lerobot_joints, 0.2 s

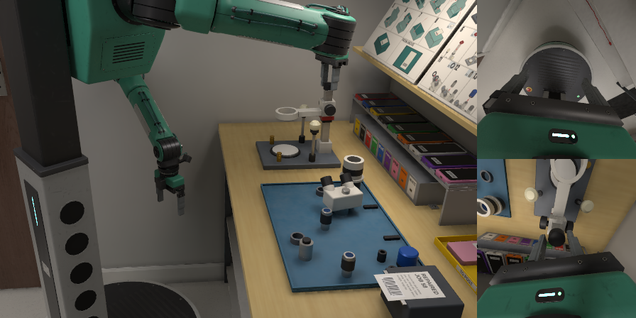R joints 76 33 -81 72 77 -87 -126, 717 -239 1057, 1 0 -100, 28 96 0, 43. L joints 38 18 -115 88 32 -60 99, 269 46 652, 0 0 -100, 0 -100 0, 110. Torso joints 811. Base. Camera -518 -1132 1494, 62 66 -43, 73 -68 2
{"right_j1.pos": 75.7, "right_j2.pos": 32.7, "right_j3.pos": -80.8, "right_j4.pos": 71.6, "right_j5.pos": 77.4, "right_j6.pos": -87.0, "right_j7.pos": -125.8, "right_grip.pos": 39, "left_j1.pos": 38.4, "left_j2.pos": 17.7, "left_j3.pos": -114.8, "left_j4.pos": 87.7, "left_j5.pos": 32.4, "left_j6.pos": -59.6, "left_j7.pos": 99.0, "left_grip.pos": 100, "t1.pos": 811.4, "forward.pos": 0.0, "left.pos": 0.0, "turn_left.pos": 0.0}

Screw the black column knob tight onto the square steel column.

{"right_j1.pos": 76.3, "right_j2.pos": 32.9, "right_j3.pos": -81.8, "right_j4.pos": 71.7, "right_j5.pos": 78.3, "right_j6.pos": -86.3, "right_j7.pos": -154.5, "right_grip.pos": 39, "left_j1.pos": 38.4, "left_j2.pos": 17.7, "left_j3.pos": -114.8, "left_j4.pos": 87.7, "left_j5.pos": 32.4, "left_j6.pos": -59.6, "left_j7.pos": 99.0, "left_grip.pos": 100, "t1.pos": 811.6, "forward.pos": 0.0, "left.pos": 0.0, "turn_left.pos": 0.0}
